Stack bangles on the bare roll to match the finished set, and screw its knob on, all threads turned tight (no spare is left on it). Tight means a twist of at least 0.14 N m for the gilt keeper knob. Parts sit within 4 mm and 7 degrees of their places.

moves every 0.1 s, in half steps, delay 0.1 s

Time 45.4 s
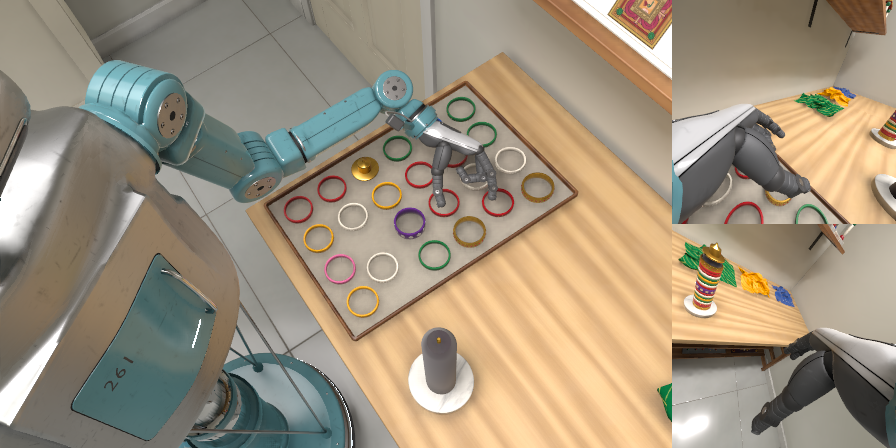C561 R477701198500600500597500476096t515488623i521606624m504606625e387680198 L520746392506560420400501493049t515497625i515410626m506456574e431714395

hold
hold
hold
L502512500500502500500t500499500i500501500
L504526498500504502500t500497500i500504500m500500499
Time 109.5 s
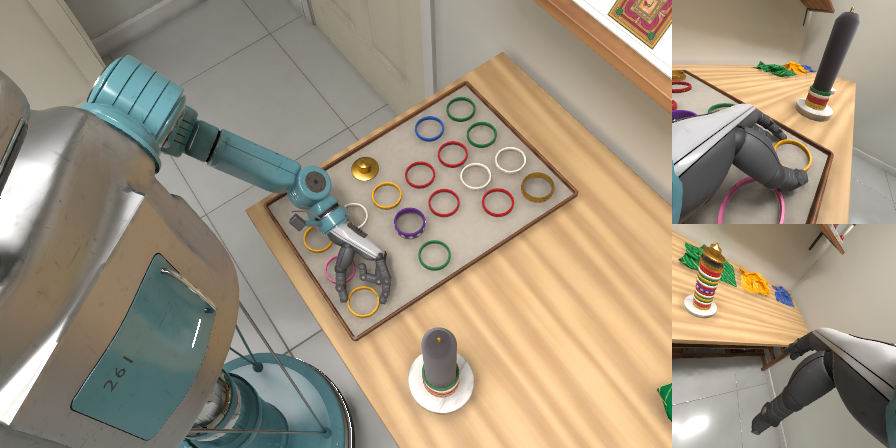C561 R477701198500600500597500476096t515488623i521606624m504606625e387680198 L471773359491560420401500511036t517488625i516418625m506456567e396704413

L497454490500508500500e508470543
L496438481500514500500t501493499e515464552
L495422471500520500500
L496412461500524500500
L497406453500526502500
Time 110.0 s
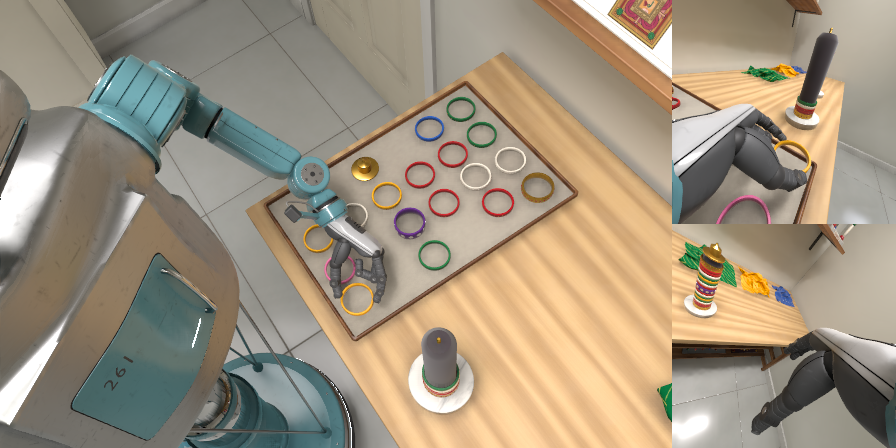C561 R477701198500600500597500476096t515488623i521606624m504606625e387680198 L470761356484561422402500520036t516488624i515419626m506455565e399696425

L497406449500524502500
L501408448498518500500
L507408448498514500500
L515408447e574460519
L523410448e533502495
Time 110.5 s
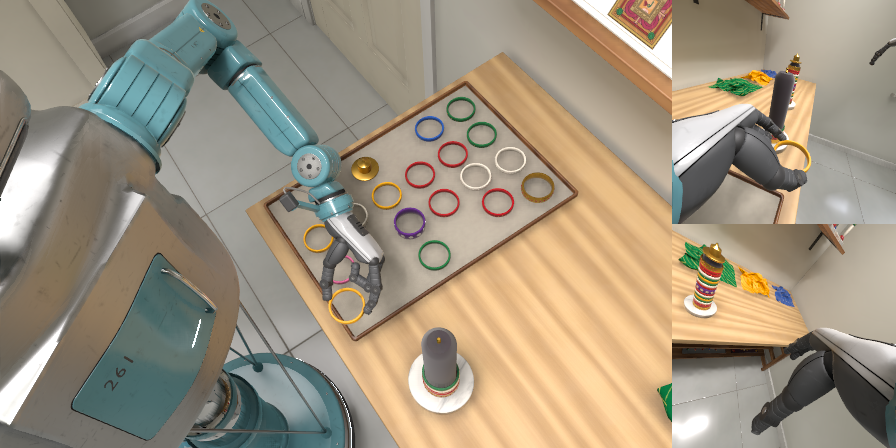C561 R477701198500600500597500476096t515488623i521606624m504606625e387680198 L469737343469561427408500538035t516488624i515419626m506455565e420680440

L535414449498494502500e499546474
L545420454500486500500
L556428457500480500500
L568438460498474500500
L578450461498470500500
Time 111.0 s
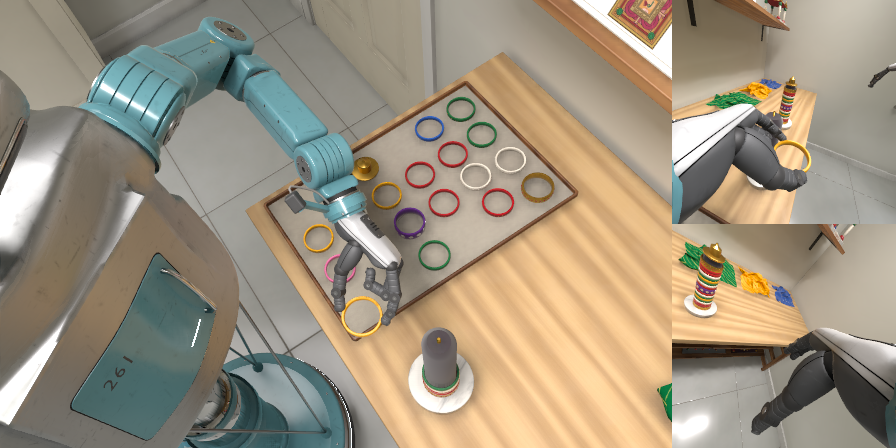C561 R477701198500600500597500476096t515488623i521606624m504606625e387680198 L479715331474561425405500532035t516488624i515419626m506455565e424690432

L582462466500468500500
L577482471500472500500
L566500478500476500500
L546512486500484500500
L525518492500492500500
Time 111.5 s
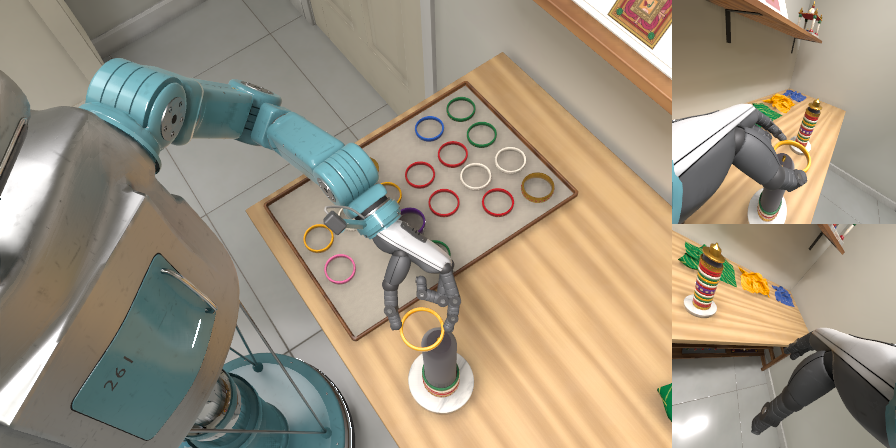C561 R477701198500600500597500476096t515488623i521606624m504606625e387680198 L500707322494560420400500508035t516488624i515419626m506455565e433705414

L510514497
L502506500
L498502502500498500500
hold
L500500500
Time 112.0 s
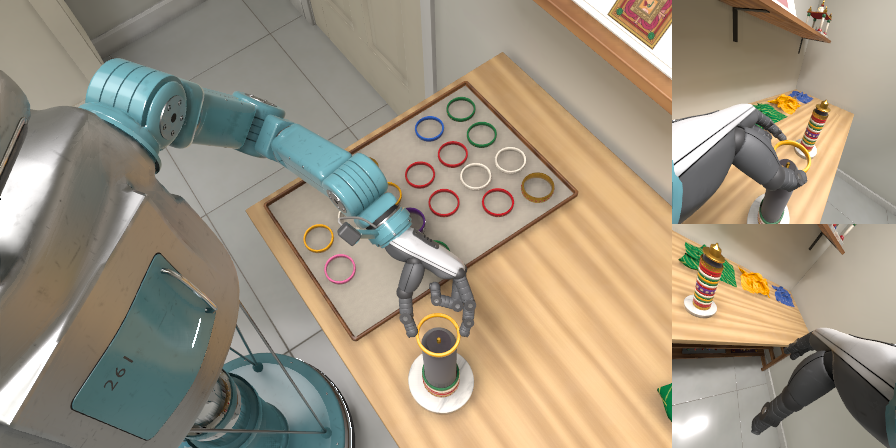C561 R477701198500600500597500476096t515488623i521606624m504606625e387680198 L503710322497560420400500504035t516488624i515419626m506455565e433707411

L502504500
L502514500
L500526500
L500532500
L500540500
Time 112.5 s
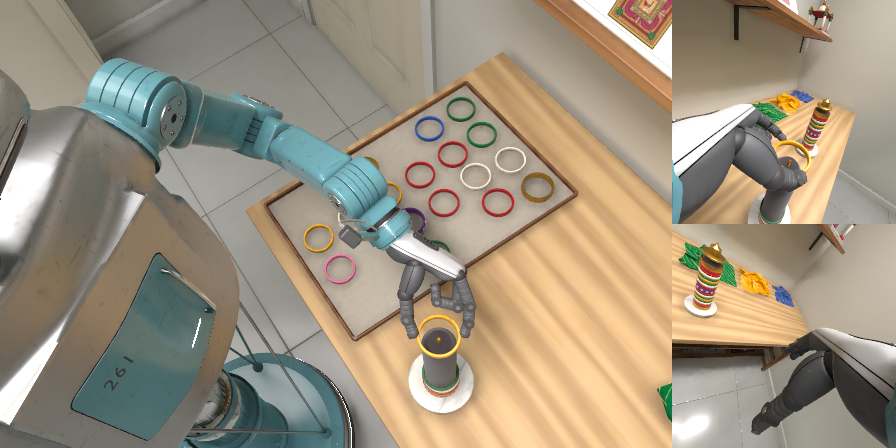C561 R477701198500600500597500476096t515488623i521606624m504606625e387680198 L503713322497560420400500503035t516488624i515419626m506455565e432707411

L500544500
L500550500
L500558500
L500570500
L500584500
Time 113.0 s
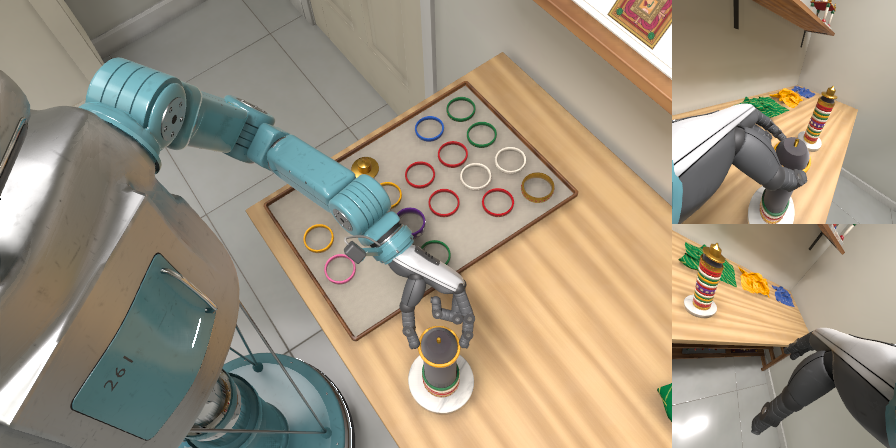C561 R477701198500600500597500476096t515488623i521606624m504606625e387680198 L503725321497560420400500503035t516488624i515419626m506455565e428708410

L500594500
L500596500
L500584500
L500570502
L500552502
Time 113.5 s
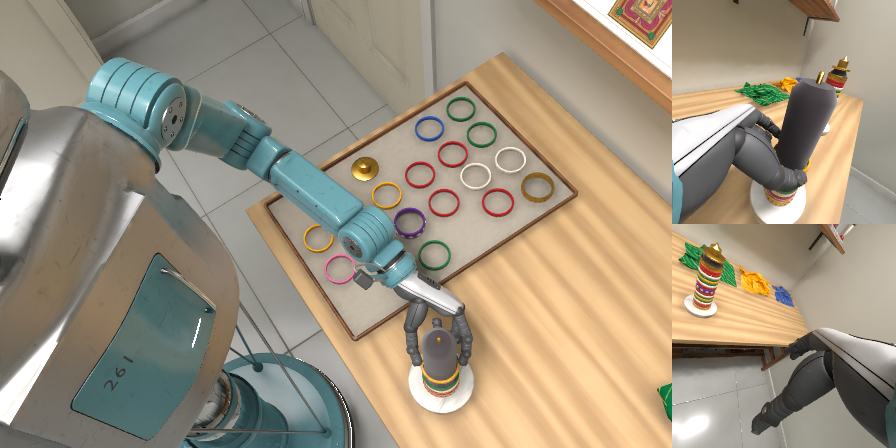C561 R477701198500600500597500476096t515488623i521606624m504606625e387680198 L503748321497560420400500504035t516488624i515419626m506455565e427710408

L500534500t499494500i501506499
L500518500
hold
hold
hold
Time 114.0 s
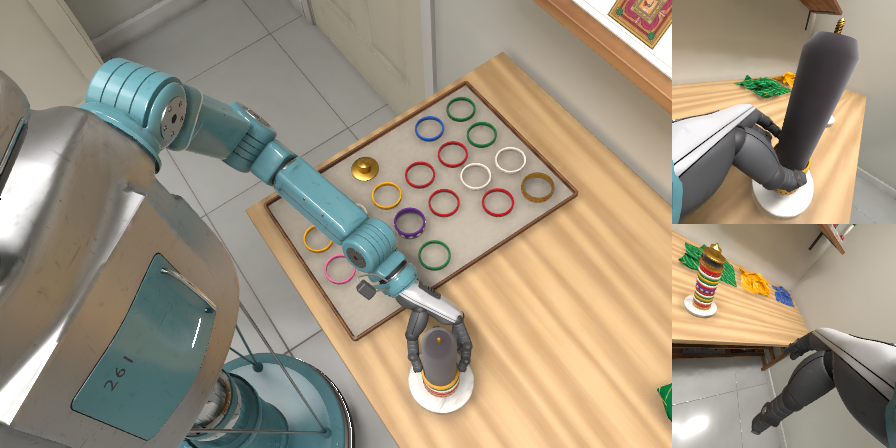C561 R477701198500600500597500476096t515488623i521606624m504606625e387680198 L503756322497560420400500503036t515488625i515419625m506455565e428710408

Lt500497500i500503500
Lt501500500i500500501
Lt500501500i500499500
Lt500502500i500499500
Lt500502500i500498500
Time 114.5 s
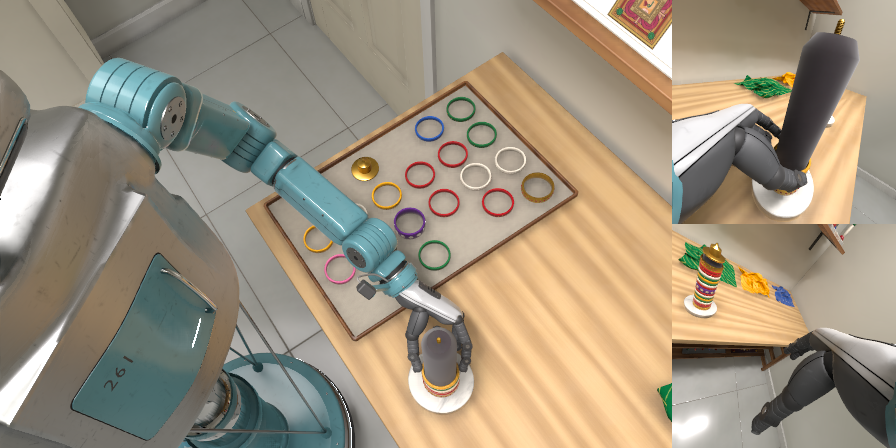C561 R477701198500600500597500476096t515488623i521606624m504606625e387680198 L503756322497560420400500503037t515489625i515418626m506455565e428710408

Lt500503500i500497500
Lt500504500i500495500m500501503
Lt500503500m500501505
Li500498500m500500506
Lm500500505
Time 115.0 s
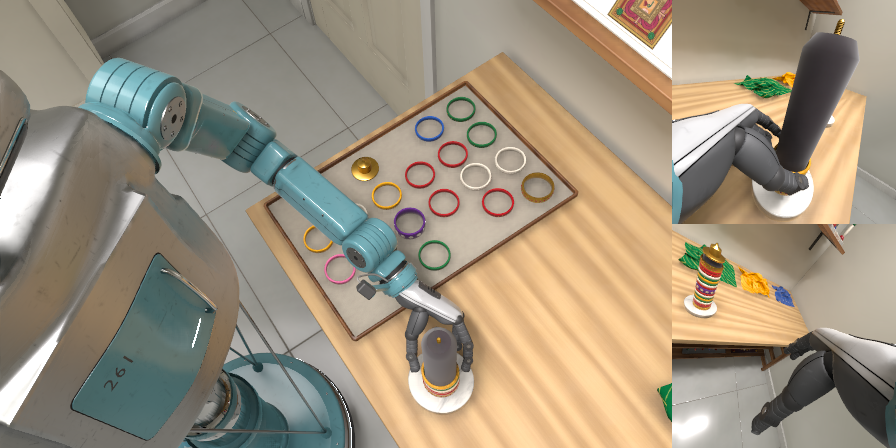C561 R477701198500600500597500476096t515488623i521606624m504606625e387680198 L503756322497560420400500503043t515493625i515413625m506456568e428710407

L502496504m500500504
L501488512
L503478530500494500500
L505470551500488500500
L507468569500480500500
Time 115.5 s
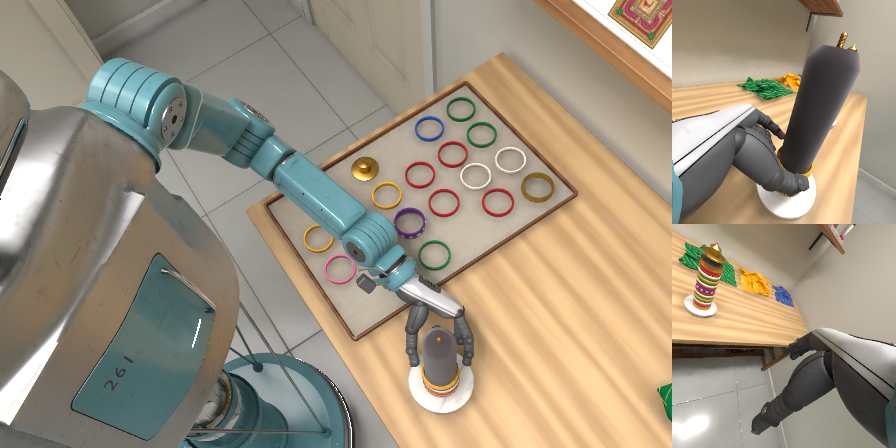C561 R477701198500600500597500476096t515488623i521606624m504606625e387680198 L504754325498560420400500502044t515494625i515413625m506456574e427709410

L511470588500474500500
L512472600500470500500
L514474604500468500500
L514480604500466500500
L514482604500468500500
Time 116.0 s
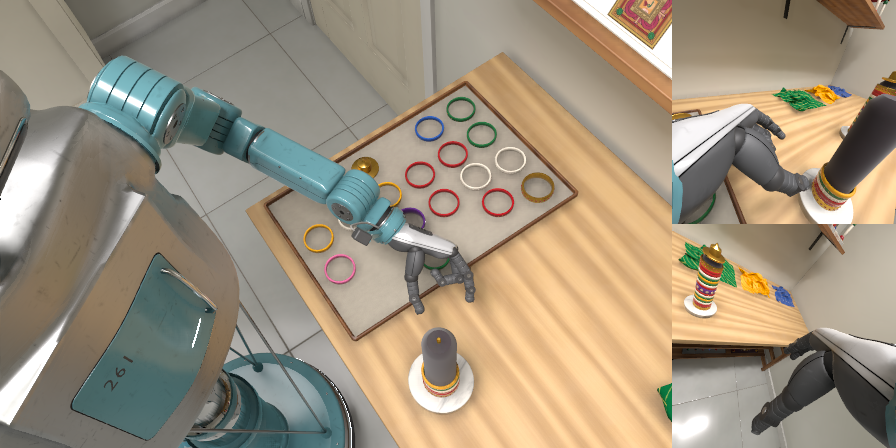C561 R477701198500600500597500476096t515488623i521606624m504606625e387680198 L507746348517560422402499479044t515494625i515413625m506456574e413706415

L514484604500468498500
L514484604500468498500
L512486604500468500500
L512488604500470500500
L514490604500470500500
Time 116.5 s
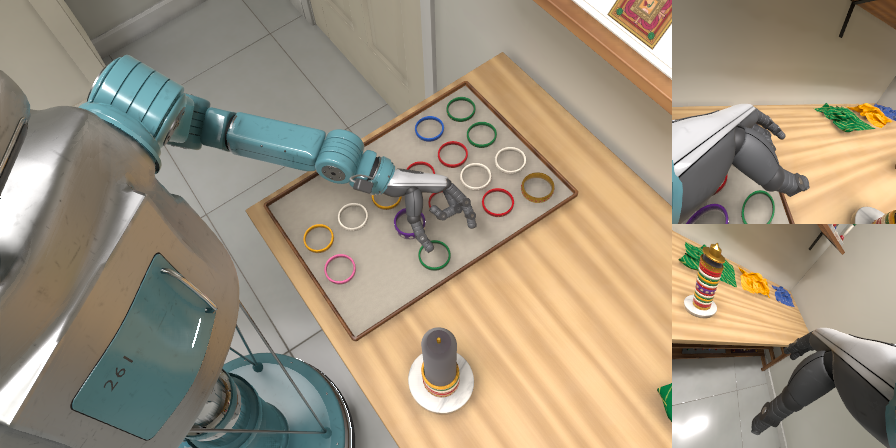C561 R477701198500600500597500476096t515488623i521606624m504606625e387680198 L511741375538560430412500452044t515494625i515413625m506456574e401704415

L514492604500470500500
L514492604500472500500e494496501
L514494604502472500500e500496504
L514496606502472500500
L512498606500472500500
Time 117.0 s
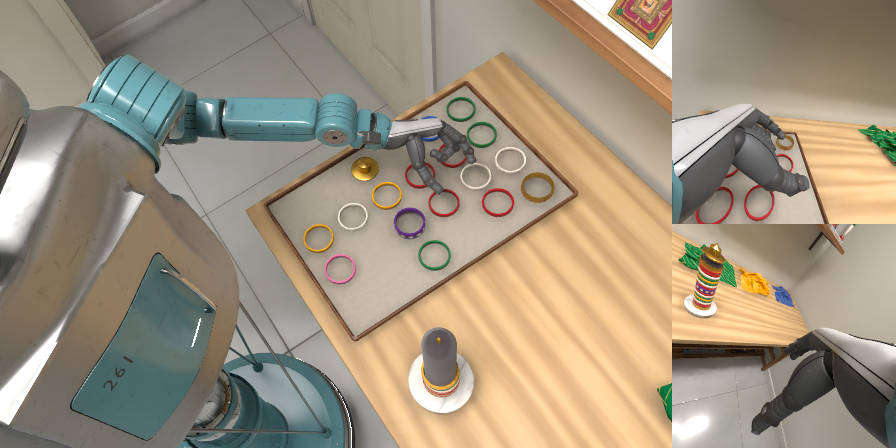C561 R477701198500600500597500476096t515488623i521606624m504606625e387680198 L515739403555560442428500431044t515494625i515413625m506456574e399703416

L512502604500472500500
L512506604500472500500
L512512604500472500500
L512518602502474500500
L510528599502474500500
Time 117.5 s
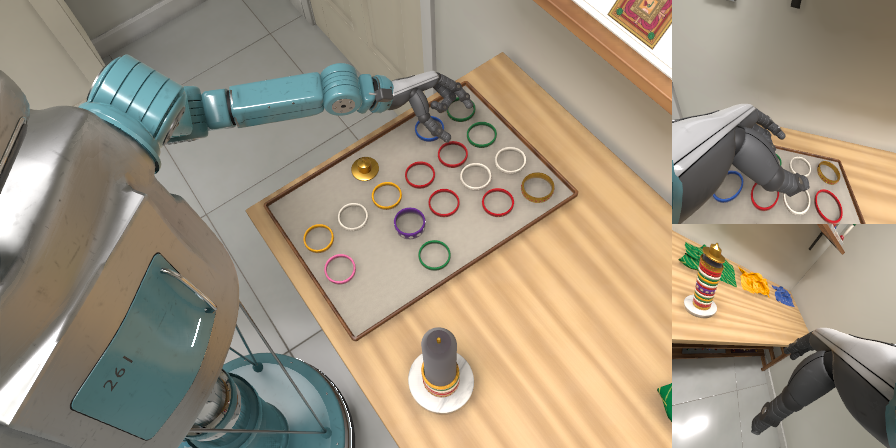C561 R477701198500600500597500476096t515488623i521606624m504606625e387680198 L519740432567560457447499415044t515494625i515413625m506456574e402703417

L508538597502474500500
L507554587500474500500
L507570575500476500500
L505580555502480500500
L503578532502484500500
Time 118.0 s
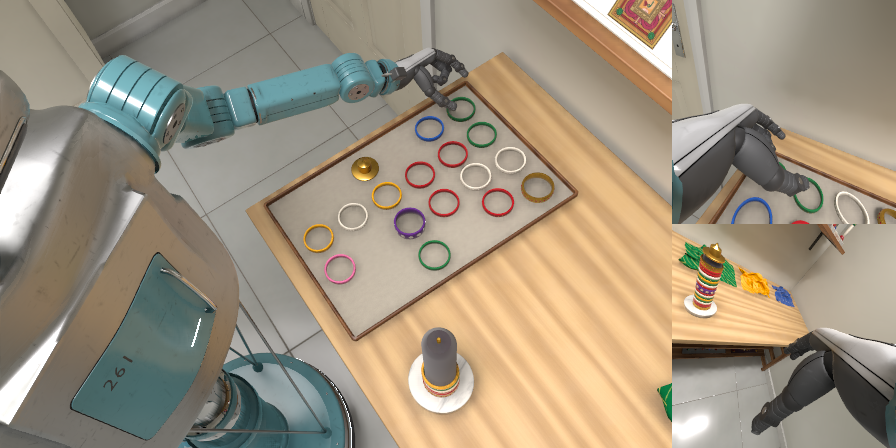C561 R477701198500600500597500476096t515488623i521606624m504606625e387680198 L521752456575560473467499406044t515494625i515413625m506456574e413706416

L500566516500488500500
L499550506500492500500
L500528502
L500512500
hold
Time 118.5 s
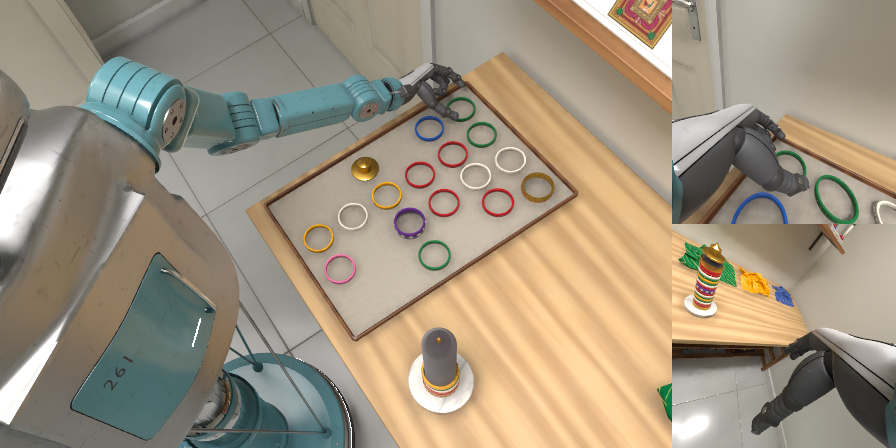C561 R477701198500600500597500476096t515488623i521606624m504606625e387680198 L521767461578560481476500403044t515494625i515413625m506456574e423707413

hold
L502518498
L502536498
L502538500
L500526500
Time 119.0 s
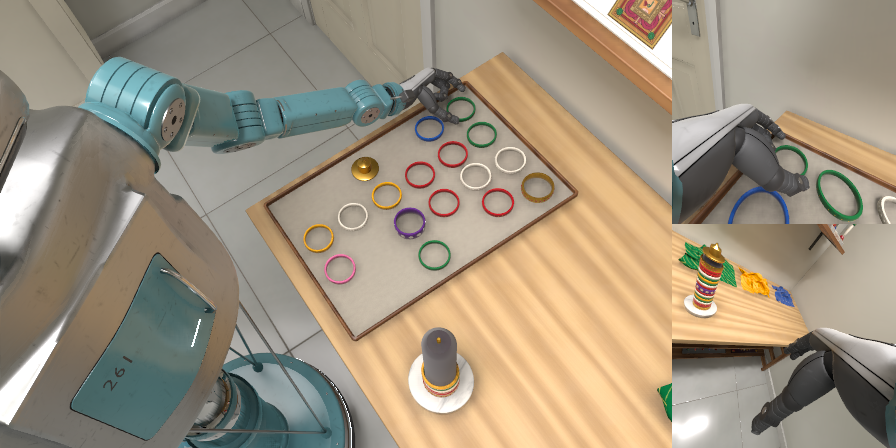C561 R477701198500600500597500476096t515488623i521606624m504606625e387680198 L522771461578560481476500403044t515494625i515413625m506456574e426707413

L500512502
L498508500500500502500
hold
Lt498499500
Lt497499500
Lt498495500i499505500
Lt498490500i499511500
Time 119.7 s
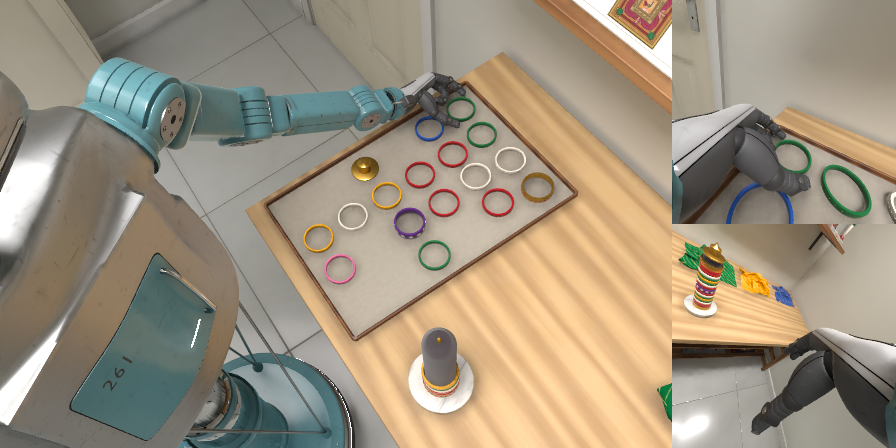C561 R477701198500600500597500476096t515488623i521606624m504606625e387680198 L522774461578560481476500403045t517495625i516413626m506456574e429706414

Lt498489500
Lt498500500i499501500
Lt499497500i500504500m500500498
Lm500500497
Lt498495499i499505499m500500497
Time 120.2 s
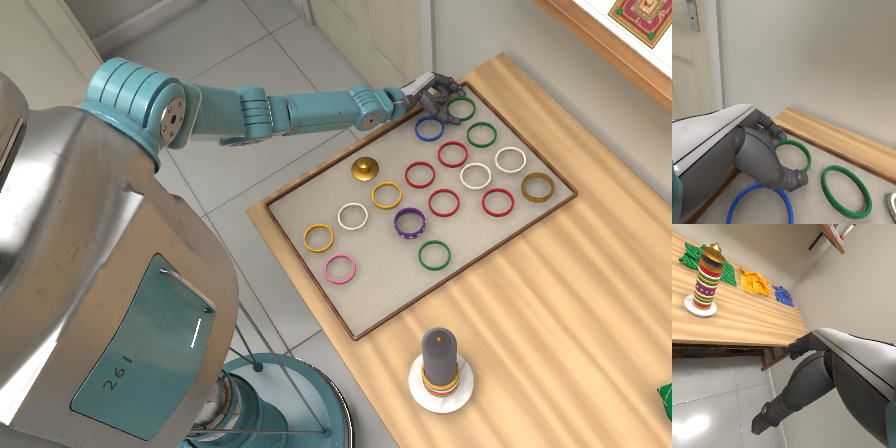C561 R477701198500600500597500476096t515488623i521606624m504606625e387680198 L522773462578560481476500403036t517489625i516418626m506456573e429706414

Li499506499m500500497
Lm500500497
hold
L498506498t498494500i499507500m500500497
L498504498
L498492498
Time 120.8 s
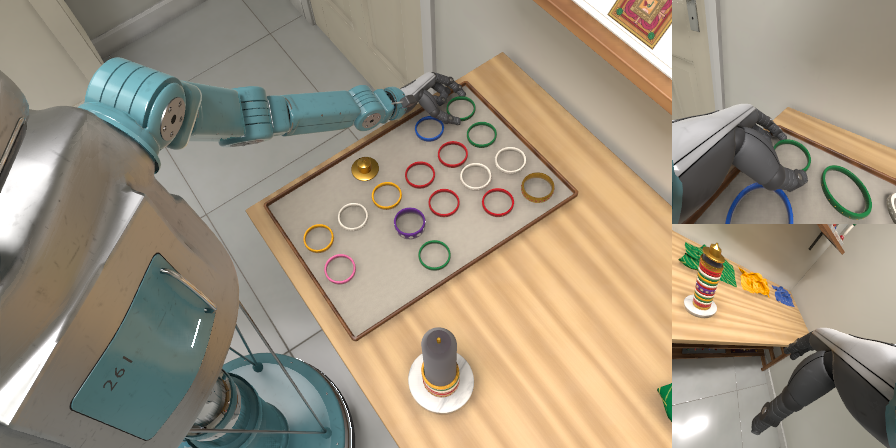C561 R477701198500600500597500476096t515488623i521606624m504606625e387680198 L522773462578560481476500403035t517488624i516419625m506456567e430706414

L498476496
L501452494
L499432490500502500500
L498414480500506500500
L497404470500508500500e447508491
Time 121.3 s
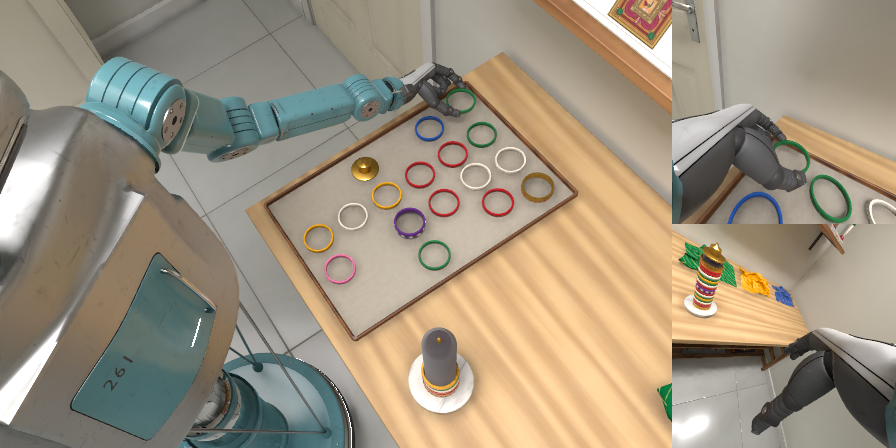C561 R477701198500600500597500476096t515488623i521606624m504606625e387680198 L522762460577560480475500403035t515488624i515419626m506456566e422709411

L499404454500510500500e450504495
L500410440500514498500t501494500m500499499
L499418428500518498500
L498428419500522500500
L498436413500524500500
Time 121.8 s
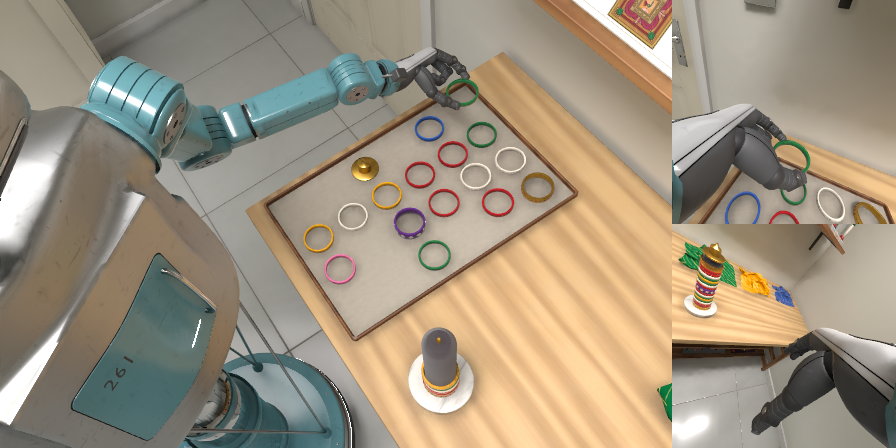C561 R477701198500600500597500476096t515488623i521606624m504606625e387680198 L521739445574561471464500407036t515488625i515419626m506455566e410710409

L497444409500524498500
L495452405498526498500
L496458401498526500500
L494462401500528500500
L494466399500528500500
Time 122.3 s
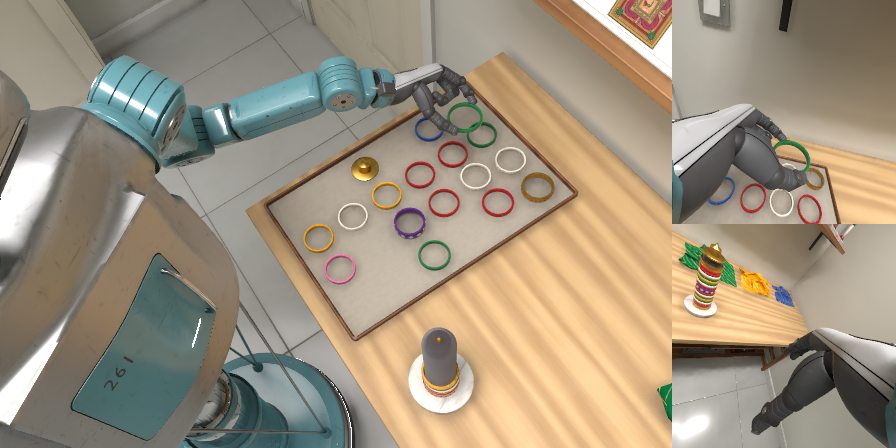C561 R477701198500600500597500476096t515488623i521606624m504606625e387680198 L520726420566560456445500417036t515488625i515419626m506455566e403708409

L492470399500528500500e495492512
L492472399498528500500e499494510
L490474399498528500500e503496506
L490476397500528500500e508500501
L488478396500526500500e514504499
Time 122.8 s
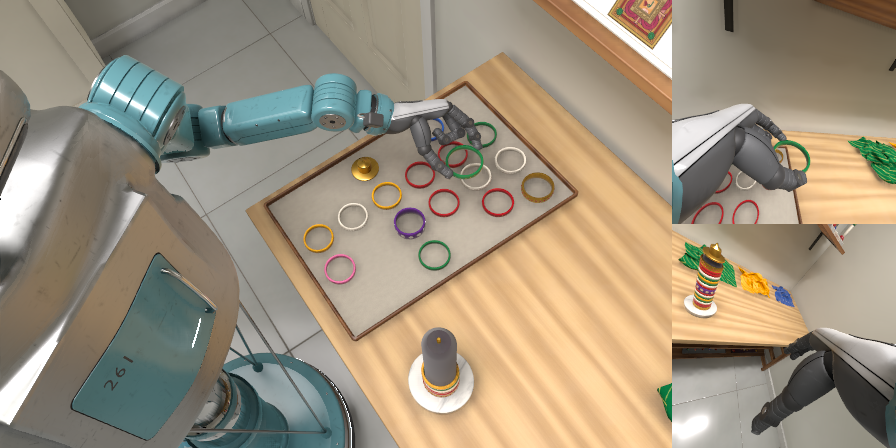C561 R477701198500600500597500476096t515488623i521606624m504606625e387680198 L517718392553560441426500433036t515488625i515419626m506455566e402707410

L488480396500526500500
L486482396498526500500
L484482394498526500500
L484484394500524500500
L482484396500524500500
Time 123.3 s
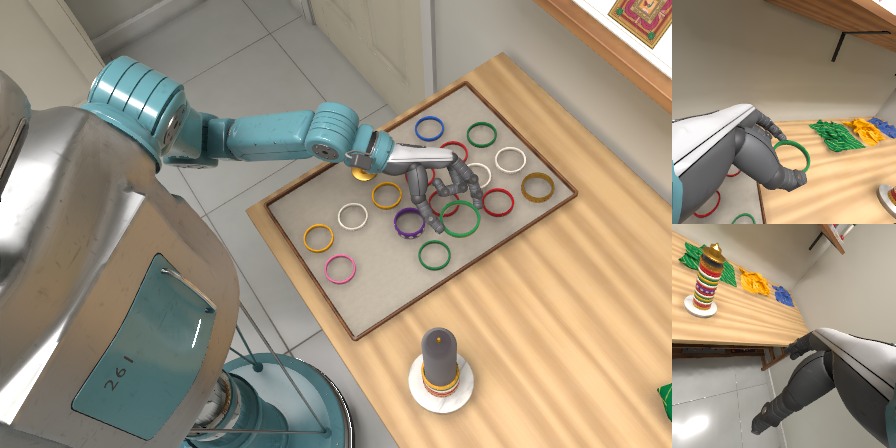C561 R477701198500600500597500476096t515488623i521606624m504606625e387680198 L513713364539560430413500452036t515488625i515419626m506455566e407710408

L482486396500524500500
L480486396500522500500
L478488397500522500500
L476490399498520500500
L477492409498518500500e524510464
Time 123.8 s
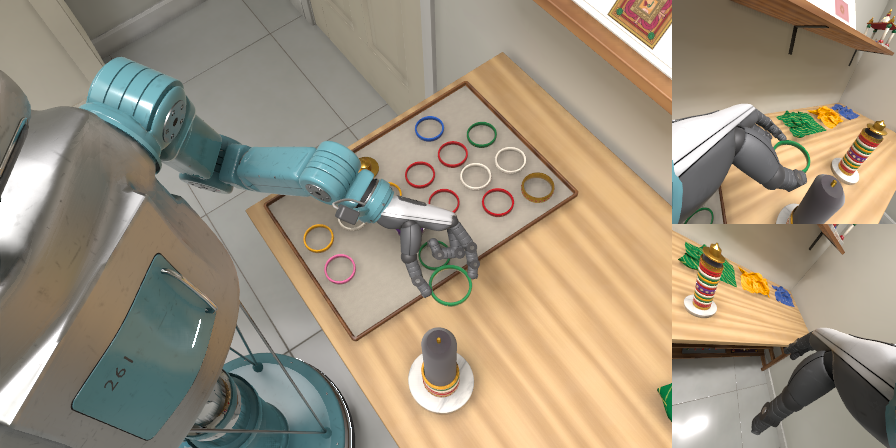C561 R477701198500600500597500476096t515488623i521606624m504606625e387680198 L507710336524561424405500470036t515488625i515419626m506455566e415714399

L479496424500516500500e521508472
L485502450500514502500
L491504473500512502500
L497502490
hold
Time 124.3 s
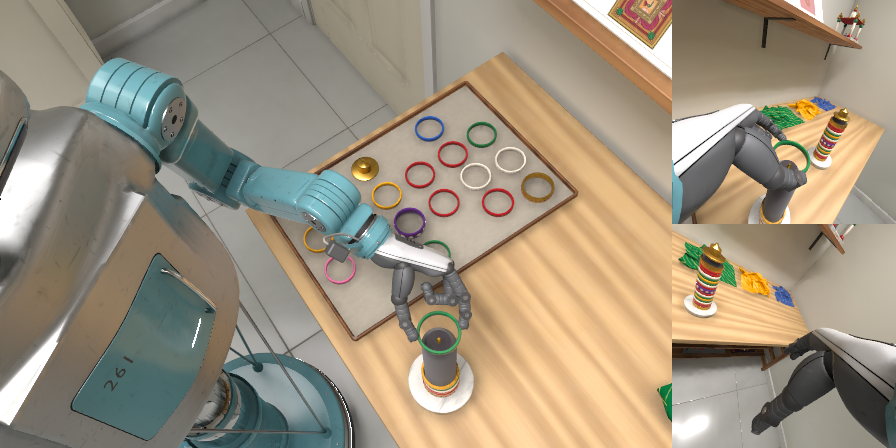C561 R477701198500600500597500476096t515488623i521606624m504606625e387680198 L503710322514561422402500482036t515488625i515419626m506455566e420716393

L500500500
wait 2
L500510498
L498522498
L498530498
L500534500
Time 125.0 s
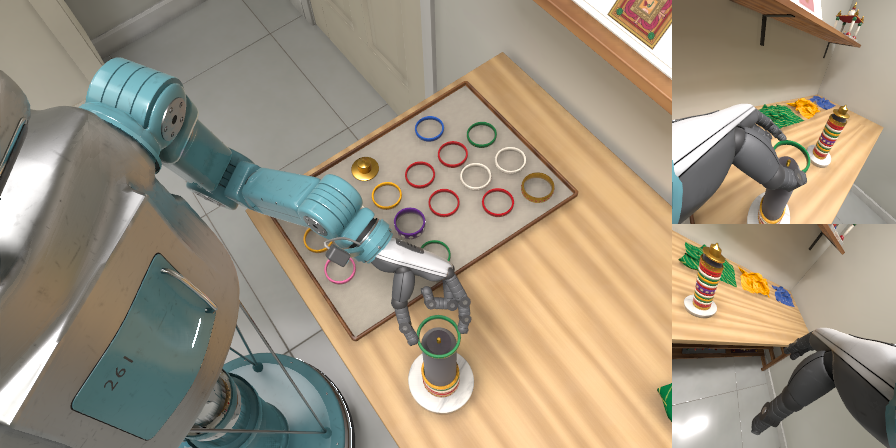C561 R477701198500600500597500476096t515488623i521606624m504606625e387680198 L503713321514560422402500482036t515488625i515419626m506455566e419716393

L500542500
L500548500
L500552500
L500560500
L500574500
